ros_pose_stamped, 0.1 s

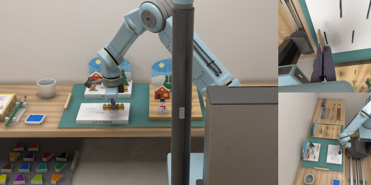R 400 409 78, 0 0 -100, 100 2 0, 1. Camera -1137 251 846, 91 4 -42, 3 -100 -2
pose: {position: {x: 0.3997, y: 0.4091, z: 0.0777}, orientation: {x: 0.701, y: 0.713, z: -0.003, w: 0.000}}
gripper: {position: 0.0011}

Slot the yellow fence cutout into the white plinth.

pose: {position: {x: 0.4000, y: 0.4079, z: 0.0709}, orientation: {x: 0.701, y: 0.713, z: -0.002, w: -0.001}}
gripper: {position: 0.0000}
